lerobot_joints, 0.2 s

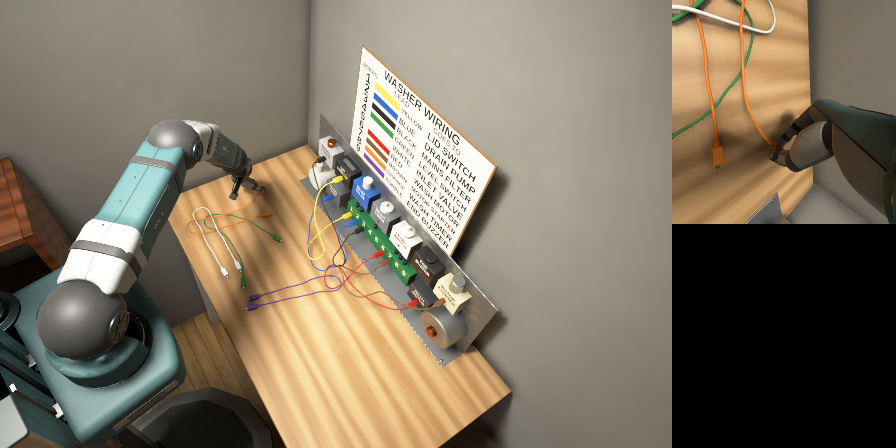R joints -36 79 65 7 -75, 617 373 47, 55 -32 -77, -8 90 -43, 1, tips 16 35 124, 16 57 125, 6 45 63. Torso joints 860. Base. Camera 110 -425 1134, 44 40 -80, 73 -68 7
{"j1.pos": -36.3, "j2.pos": 79.1, "j3.pos": 65.1, "j4.pos": 7.2, "j5.pos": -75.4, "grip.pos": 1, "thumb_x.pos": 16.1, "thumb_y.pos": 35.2, "thumb_z.pos": 124.1, "index_x.pos": 16.2, "index_y.pos": 57.4, "index_z.pos": 125.4, "middle_x.pos": 6.5, "middle_y.pos": 44.9, "middle_z.pos": 63.1, "t1.pos": 859.5, "forward.pos": 0.0, "left.pos": 0.0, "turn_left.pos": 0.0}

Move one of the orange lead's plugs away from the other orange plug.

{"j1.pos": -37.4, "j2.pos": 80.5, "j3.pos": 61.2, "j4.pos": 13.3, "j5.pos": -90.5, "grip.pos": 0, "thumb_x.pos": 17.1, "thumb_y.pos": 48.2, "thumb_z.pos": 120.1, "index_x.pos": 18.2, "index_y.pos": 43.4, "index_z.pos": 120.4, "middle_x.pos": 6.4, "middle_y.pos": 44.8, "middle_z.pos": 63.6, "t1.pos": 859.6, "forward.pos": 0.0, "left.pos": 0.0, "turn_left.pos": 0.0}
